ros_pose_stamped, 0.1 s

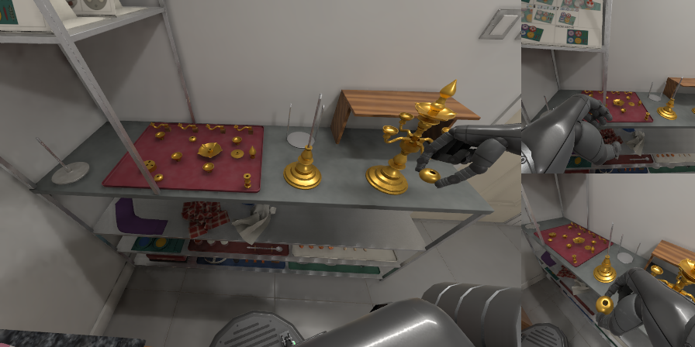R 223 -431 292, -1 47 -88, 100 0 -1, 17, tips 16 24 125, 15 68 126, 7 45 63, -10 43 55, -22 42 51. L 301 318 365, 8 -70 -71, -98 10 -20, 40, tips 15 -20 124, 21 -74 125, 4 -74 125, -12 -75 122, -27 -77 109. Base. Head -18 45. Camera 75 -25 564, 66 -22 -72, -31 -95 1
right_pose: {position: {x: 0.2234, y: -0.4313, z: 0.2921}, orientation: {x: -0.686, y: -0.686, z: -0.168, w: 0.174}}
right_gripper: {position: 0.0172}
right_thumb: {thumb_x: 0.0159, thumb_y: 0.0242, thumb_z: 0.1246}
right_index: {index_x: 0.0154, index_y: 0.0679, index_z: 0.1256}
right_middle: {middle_x: 0.0066, middle_y: 0.0449, middle_z: 0.0627}
right_ring: {ring_x: -0.0104, ring_y: 0.0433, ring_z: 0.0554}
right_little: {little_x: -0.0220, little_y: 0.0420, little_z: 0.0507}
left_pose: {position: {x: 0.3010, y: 0.3183, z: 0.3652}, orientation: {x: 0.594, y: -0.710, z: 0.315, w: 0.210}}
left_gripper: {position: 0.0395}
left_thumb: {thumb_x: 0.0152, thumb_y: -0.0197, thumb_z: 0.1240}
left_index: {index_x: 0.0210, index_y: -0.0743, index_z: 0.1251}
left_middle: {middle_x: 0.0041, middle_y: -0.0742, middle_z: 0.1250}
left_ring: {ring_x: -0.0124, ring_y: -0.0749, ring_z: 0.1216}
left_little: {little_x: -0.0275, little_y: -0.0767, little_z: 0.1089}
base: {forward: 0.0000, left: 0.0000, turn_left: 0.000}
head: {pan: -0.312, tilt: 0.783}

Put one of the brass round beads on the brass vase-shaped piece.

right_pose: {position: {x: 0.2262, y: -0.4305, z: 0.2929}, orientation: {x: -0.687, y: -0.685, z: -0.169, w: 0.174}}
right_gripper: {position: 0.0017}
right_thumb: {thumb_x: 0.0171, thumb_y: 0.0365, thumb_z: 0.1221}
right_index: {index_x: 0.0171, index_y: 0.0556, index_z: 0.1227}
right_middle: {middle_x: 0.0066, middle_y: 0.0451, middle_z: 0.0633}
right_ring: {ring_x: -0.0106, ring_y: 0.0437, ring_z: 0.0552}
right_little: {little_x: -0.0215, little_y: 0.0420, little_z: 0.0507}
left_pose: {position: {x: 0.3009, y: 0.3183, z: 0.3652}, orientation: {x: 0.594, y: -0.710, z: 0.315, w: 0.210}}
left_gripper: {position: 0.0396}
left_thumb: {thumb_x: 0.0153, thumb_y: -0.0195, thumb_z: 0.1241}
left_index: {index_x: 0.0210, index_y: -0.0744, index_z: 0.1251}
left_middle: {middle_x: 0.0041, middle_y: -0.0743, middle_z: 0.1251}
left_ring: {ring_x: -0.0124, ring_y: -0.0746, ring_z: 0.1216}
left_little: {little_x: -0.0274, little_y: -0.0773, little_z: 0.1089}
